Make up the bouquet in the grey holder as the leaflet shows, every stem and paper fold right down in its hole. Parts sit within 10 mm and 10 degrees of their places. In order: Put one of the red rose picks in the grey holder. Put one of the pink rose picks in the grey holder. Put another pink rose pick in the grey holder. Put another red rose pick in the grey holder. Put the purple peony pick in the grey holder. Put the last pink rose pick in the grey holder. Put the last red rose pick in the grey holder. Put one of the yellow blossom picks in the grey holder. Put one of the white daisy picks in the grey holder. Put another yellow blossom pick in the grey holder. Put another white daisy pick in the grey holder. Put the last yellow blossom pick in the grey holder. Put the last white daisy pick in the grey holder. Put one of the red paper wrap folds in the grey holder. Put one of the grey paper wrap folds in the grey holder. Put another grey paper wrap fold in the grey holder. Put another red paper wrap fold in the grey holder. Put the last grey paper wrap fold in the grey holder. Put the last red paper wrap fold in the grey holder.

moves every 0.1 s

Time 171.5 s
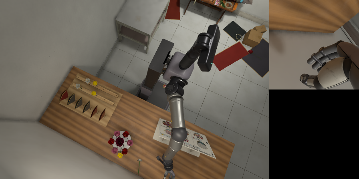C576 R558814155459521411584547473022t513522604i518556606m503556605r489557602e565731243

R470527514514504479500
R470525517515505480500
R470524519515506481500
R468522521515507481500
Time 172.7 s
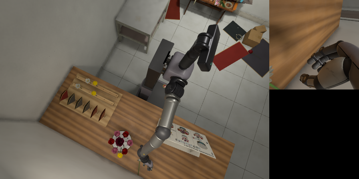C576 R523836177471578445593510464022t513522604i518556606m503556605r489557602e544741245

R470513519509506492500
R477511514507504494500
R484510509505503496500
R491506506
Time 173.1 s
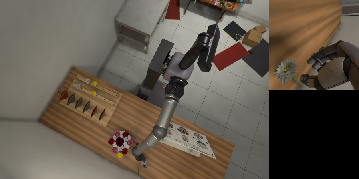C576 R516840181474584453592507461022t513522604i518556606m503556605r489557602e541747246

R496503503
hold
hold
hold
R499504497
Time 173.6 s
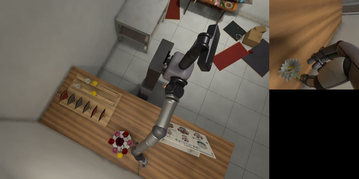C576 R515841182474585453592507460022t513522604i518556606m503556605r489557602e540748246

R497509494
R494516490
R493519489
R493518489
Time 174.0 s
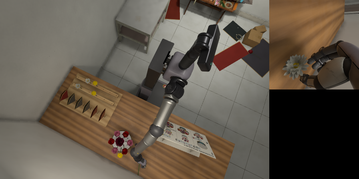C576 R513846178474585454592507461022t513522604i518556606m503556605r489557602e537754248

R494515491
R496511494
R497508496
R499505498
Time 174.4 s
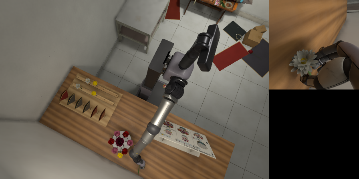C576 R512850176474585454592507460022t513522604i518556606m503556605r489557602e533763251

R500502500
hold
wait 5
R502498501
hold
